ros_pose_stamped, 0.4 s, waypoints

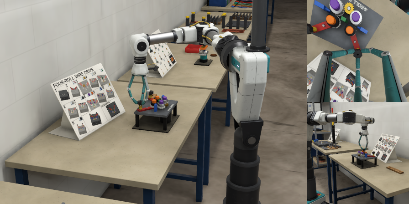R 400 -486 139, 1 0 -100, 42 91 0, 25, tips 0 -19 199, 16 9 199, -16 9 199. Base. Camera 546 1626 927, -9 -93 -35, -99 10 -1
pose: {position: {x: 0.4003, y: -0.4862, z: 0.1392}, orientation: {x: 0.217, y: 0.976, z: 0.001, w: 0.003}}
gripper: {position: 0.0245}
thumb: {thumb_x: 0.0000, thumb_y: -0.0191, thumb_z: 0.1986}
index: {index_x: 0.0163, index_y: 0.0090, index_z: 0.1989}
middle: {middle_x: -0.0158, middle_y: 0.0091, middle_z: 0.1991}
base: {forward: 0.0000, left: 0.0000, turn_left: 0.000}

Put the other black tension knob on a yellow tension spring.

pose: {position: {x: 0.4004, y: -0.4865, z: 0.1387}, orientation: {x: 0.537, y: 0.844, z: 0.002, w: 0.002}}
gripper: {position: 0.0092}
thumb: {thumb_x: 0.0000, thumb_y: -0.0090, thumb_z: 0.1956}
index: {index_x: 0.0019, index_y: 0.0014, index_z: 0.1939}
middle: {middle_x: -0.0024, middle_y: -0.0005, middle_z: 0.1936}
base: {forward: 0.0000, left: 0.0001, turn_left: 0.000}
